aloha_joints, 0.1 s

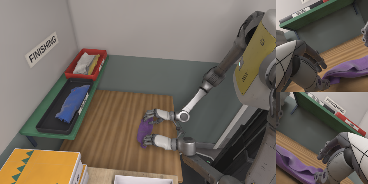R joints 8 17 -65 62 -102 -49 140, 487 -8 42, 69 22 -69, 68 13 72, 30, tips 15 28 134, 25 74 135, 7 74 135, -11 74 132. L joints -7 23 -54 79 -85 -52 132, 438 139 44, 60 -7 -80, -79 -24 -57, 27, tips 15 -29 135, 25 -72 136, 7 -72 135, -11 -72 131. Torso joints 939. Base. Camera 363 647 885, 22 -71 -66, -94 -33 4
[-0.130, 0.405, -0.938, 1.384, -1.491, -0.899, 2.304, 0.26, 0.015, -0.029, 0.135, 0.025, -0.072, 0.136, 0.007, -0.072, 0.135, -0.011, -0.072, 0.131, 0.139, 0.299, -1.129, 1.090, -1.781, -0.855, 2.451, 0.29, 0.015, 0.028, 0.134, 0.025, 0.074, 0.135, 0.007, 0.074, 0.135, -0.011, 0.074, 0.132, 0.939, 0.000, 0.000, 0.000]

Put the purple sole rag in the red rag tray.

[-0.129, 0.405, -0.938, 1.384, -1.491, -0.899, 2.304, 0.26, 0.015, -0.028, 0.135, 0.025, -0.072, 0.136, 0.007, -0.072, 0.136, -0.011, -0.072, 0.131, 0.152, 0.291, -1.131, 1.066, -1.790, -0.862, 2.468, 0.29, 0.015, 0.028, 0.134, 0.025, 0.073, 0.135, 0.007, 0.073, 0.135, -0.011, 0.073, 0.132, 0.939, 0.000, 0.000, 0.000]
